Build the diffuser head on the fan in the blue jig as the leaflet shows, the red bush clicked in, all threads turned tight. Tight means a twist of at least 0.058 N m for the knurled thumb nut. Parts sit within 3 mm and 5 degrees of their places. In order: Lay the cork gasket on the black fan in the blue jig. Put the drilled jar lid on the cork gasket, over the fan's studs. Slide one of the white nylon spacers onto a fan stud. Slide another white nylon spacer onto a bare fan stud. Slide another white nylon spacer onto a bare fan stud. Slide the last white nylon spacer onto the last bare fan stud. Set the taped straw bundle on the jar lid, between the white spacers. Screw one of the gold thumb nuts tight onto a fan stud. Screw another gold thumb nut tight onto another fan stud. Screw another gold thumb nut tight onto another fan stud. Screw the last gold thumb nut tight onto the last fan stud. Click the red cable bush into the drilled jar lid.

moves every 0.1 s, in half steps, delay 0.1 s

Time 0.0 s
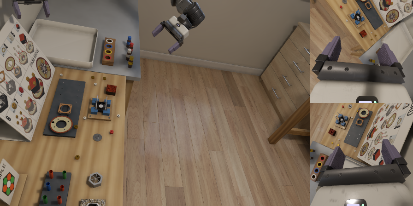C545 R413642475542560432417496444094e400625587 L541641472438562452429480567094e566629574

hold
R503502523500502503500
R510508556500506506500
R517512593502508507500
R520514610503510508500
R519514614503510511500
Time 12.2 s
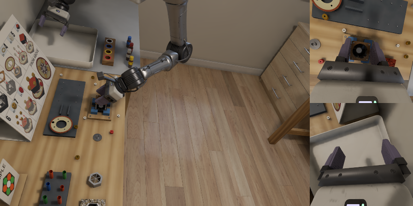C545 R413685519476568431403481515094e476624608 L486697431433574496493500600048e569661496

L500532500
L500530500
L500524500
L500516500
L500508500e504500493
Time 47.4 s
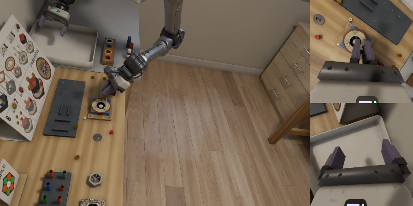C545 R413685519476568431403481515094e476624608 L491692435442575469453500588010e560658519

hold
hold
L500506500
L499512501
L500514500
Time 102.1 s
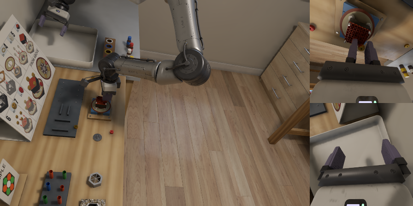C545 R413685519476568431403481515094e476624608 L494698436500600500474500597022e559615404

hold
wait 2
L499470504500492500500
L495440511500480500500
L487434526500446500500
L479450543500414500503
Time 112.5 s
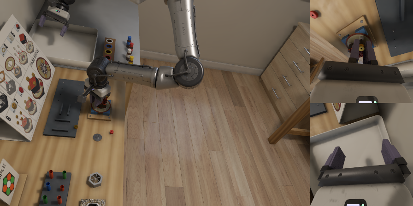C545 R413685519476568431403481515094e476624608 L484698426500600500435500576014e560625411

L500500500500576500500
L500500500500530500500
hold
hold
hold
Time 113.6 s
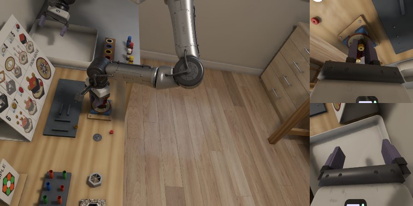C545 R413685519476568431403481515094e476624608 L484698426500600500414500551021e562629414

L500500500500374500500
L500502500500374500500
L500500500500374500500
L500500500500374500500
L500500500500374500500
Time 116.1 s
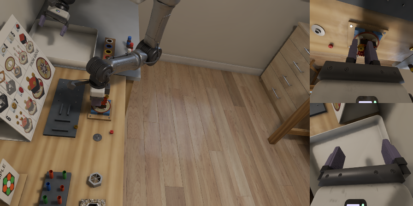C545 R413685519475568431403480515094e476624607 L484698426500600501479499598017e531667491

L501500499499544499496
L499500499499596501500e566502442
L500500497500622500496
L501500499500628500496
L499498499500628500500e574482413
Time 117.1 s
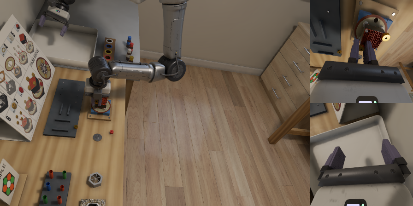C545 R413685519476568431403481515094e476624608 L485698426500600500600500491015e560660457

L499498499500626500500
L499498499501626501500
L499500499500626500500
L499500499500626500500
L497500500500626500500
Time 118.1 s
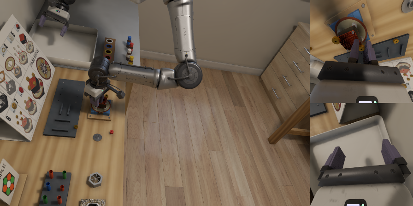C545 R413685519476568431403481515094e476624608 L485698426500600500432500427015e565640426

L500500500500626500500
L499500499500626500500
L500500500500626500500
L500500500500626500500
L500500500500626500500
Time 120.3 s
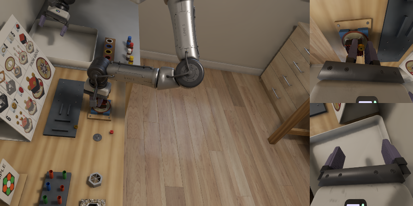C545 R413685519476568431403481515094e476624607 L484698426500600500400500498021e564634419

L500500500500374500500
L500500500499374499500
L499500501500374500500
L500502500500374500500
L500502500500374500500
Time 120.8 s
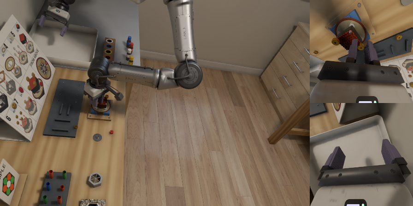C545 R413685519476568431403480515094e476624607 L484698426500600501458500409021e566643430

L500500500499374499500
L500500500499374499500
L500500500500374500500
L500500500500374500500
L499500501500374500500
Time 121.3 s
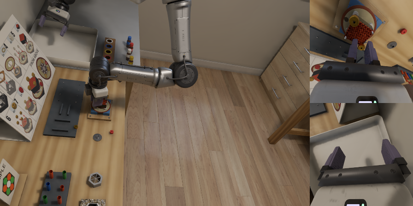C545 R413685519476568431403481515094e476624607 L484698426500600500563500423021e564653444

L499500501500374500500
L500500500500374500500
L500500500499374499500
L500500500499376499500
L499500501499376499500
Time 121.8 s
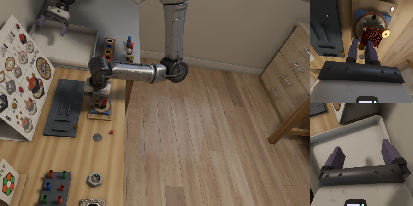C545 R413685519476568431403481515094e476624607 L484698426500600500597500523021e556663464

L500500500500374500500
L499500499500374500500
L500500500499376499496e430514580
L499500501499376499500
L499500501499382499496e424502569
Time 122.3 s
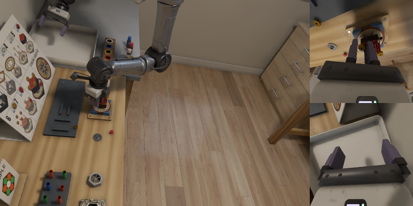C545 R413685519475568431403480515094e476624607 L485698426500600500522500598021e538668486

L497500500500424500500
L499500499499478499500
L500500497497546500496
L500500497499596501500e568500443
L501498499500622500496
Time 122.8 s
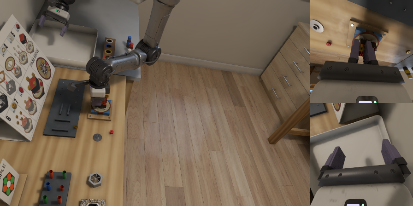C545 R413685519476568431403480515094e476624608 L484698426500600500499500600015e538668486

L500498500500626500500
L497500500500628500496e573484412
L499500499501628501505
L500500497501628501500
L500498500500628500500
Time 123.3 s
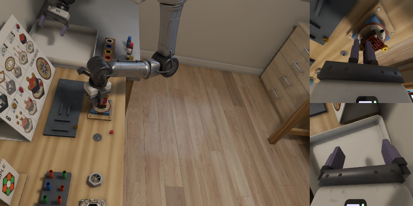C545 R413685519476568431403481515094e476624608 L485698426500600500589500546014e556663465

L500498500500628500500
L499498499501626499500
L499500499500626500500
L499500499500626500500
L500498500501626501500
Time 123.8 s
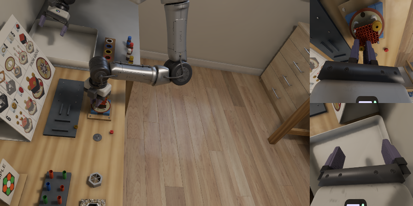C545 R413685519476568431403481515094e476624608 L485698426500600499579500439014e564654445

L497500500500626500500
L497500500500626500500
L500500500500626500500
L500500500500626500500
L500500500500624500500
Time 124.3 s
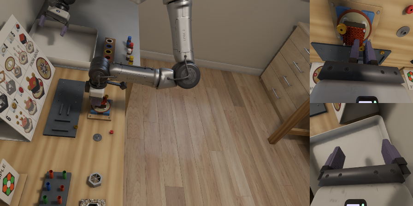C545 R413685519476568431403481515094e476624608 L485698426500600500480500402014e566643430

L499500501500626500500
L499500501500626500500
L500500500500626500500
L499500499500626500500
L499500499500626500500
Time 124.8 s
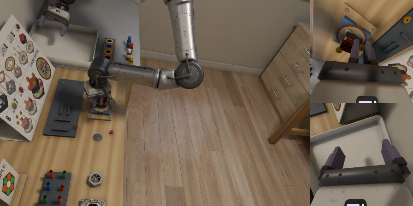C545 R413685519476568431403481515094e476624608 L485698426500600501403500475014e564634419

L500500500500626500500
L500500500499626501500
L500500500499626501510
L500500500500626500507
L500500500500616500500
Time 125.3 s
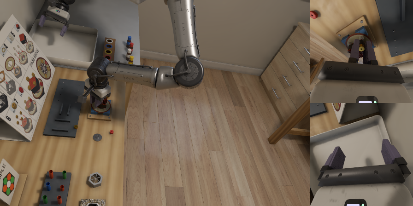C545 R413685519476568431403481515094e476624608 L485698426500600500435500576014e560625411

L500500500500576500500
hold
hold
L500498500500500500500
hold
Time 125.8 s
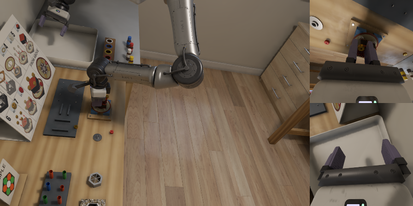C545 R413685519476568431403481515094e476624608 L485698426500600500474500597021e559623408

L499500499
hold
hold
hold
L500500500500450500500
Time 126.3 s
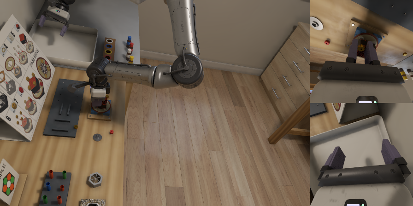C545 R413685519476568431403481515094e476624608 L484698426500600500475500597021e559623408

L500500500500400500500
L501500501500376500500
L501500501500374500500
L500500500500374500500
L500500500500374500500
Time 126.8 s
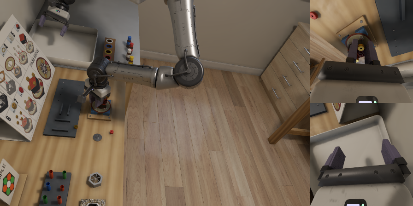C545 R413685519476568431403481515094e476624608 L485698426500600500409500541021e563630415

L500500500500374500500
L500500500500374500500
L500502500500374500500
L500502500500374500500
L499500501500374500500
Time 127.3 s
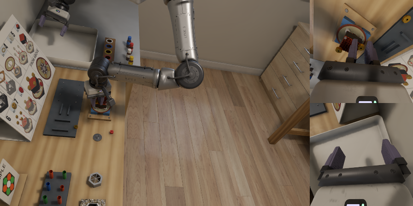C545 R413685519476568431403481515094e476624608 L485698426500600500423500436021e565639425

L499500501500374500500
L500500500499374499500
L500500500499374499500
L500500500500374500500
L500500500500374500500
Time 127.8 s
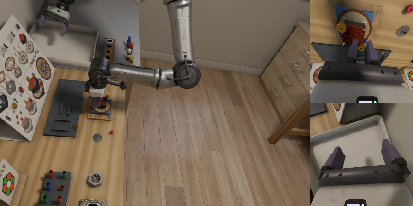C545 R413685519476568431403481515094e476624607 L484698426500600500524500403021e565649438

L500500500500374500500
L499500501500374500500
L499502501500374500500
L500502500500374500500
L500500500499374499500
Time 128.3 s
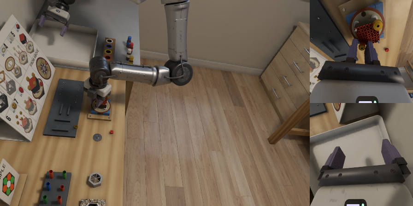C545 R413685519476568431403481515094e476624607 L484698426500600500598500479021e560659455

L500500500499374499500
L499500501500376500500
L500500500500376500500e446524581
L500500500499374499500
L499500499499374499496
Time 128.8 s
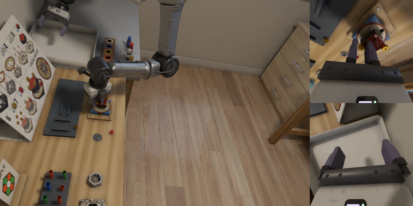C545 R413685519476568431403480515094e476624607 L485698426500600501562500578021e547667477

L499500501500374500500e423510578
L499500501500384500496
L500500500499424499496
L499500499499478499496
L499498499499546499496
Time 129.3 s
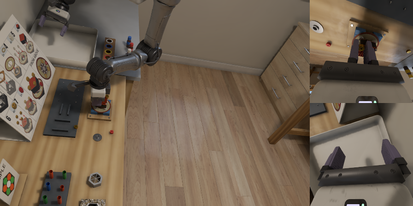C545 R413685519475568431403480515094e476624607 L484698426500600500477500597016e532668491

L499498499500598500500e569498439
L501498499499622501496
L501500499499626501505
L500500500500628500500e571482413
L499500499501628499500
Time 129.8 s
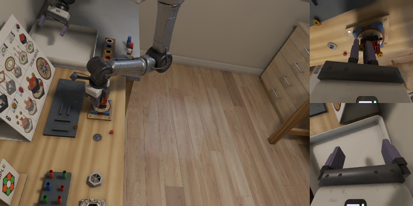C545 R413685519476568431403481515094e476624608 L485698426500600499561500579015e550666473

L499500499501626501500
L499498499501626501500
L500498500501626501500
L499498499500626500500
L499500499500626500500
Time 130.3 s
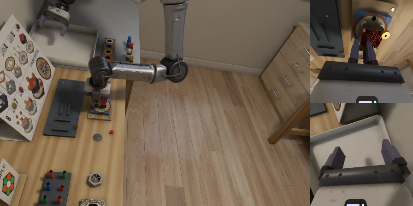C545 R413685519476568431403481515094e476624608 L485698426500600500598500480015e562657452

L499500499500626500500
L500500500500626500500
L499498501500626500500
L499498501500626500500
L499500499500624500500
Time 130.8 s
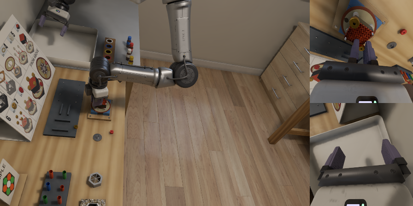C545 R413685519476568431403481515094e476624608 L485698426500600500524500403015e566647435

L499500499500626500500
L500500500500626500500
L500498500500626500500
L500498500500626500500
L499500499500626500500
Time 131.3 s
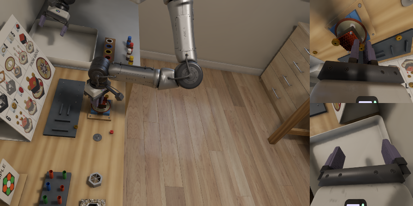C545 R413685519476568431403481515094e476624608 L485698426500600500424500436014e565637423

L499500499500626500500
L499500499500626500500
L500498500500626500500
L500498500500624500500
L500498500500624500510
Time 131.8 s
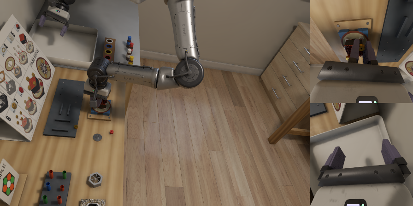C545 R413685519476568431403481515094e476624608 L485698426500600500409500540014e562628414

L500500500500626500507
L499500499500620500500
L499500499500578500500
hold
L501500501
